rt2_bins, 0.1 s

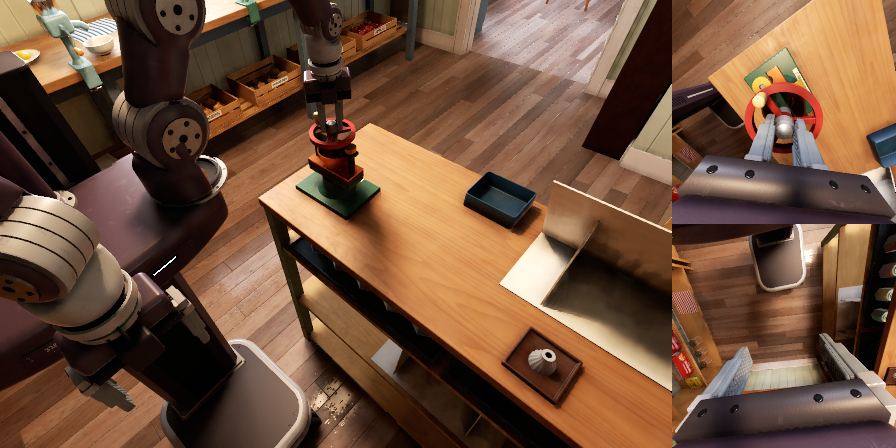R 286 -9 265, 0 0 -100, 0 100 0, 94. L 56 546 209, -1 1 -100, 71 71 0, 27. Base. Camera 579 22 693, -48 46 -75, 75 66 -7

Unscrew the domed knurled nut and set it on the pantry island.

0 128 128 128 128 128 128 0 128 128 128 128 127 172 255 128 128 128
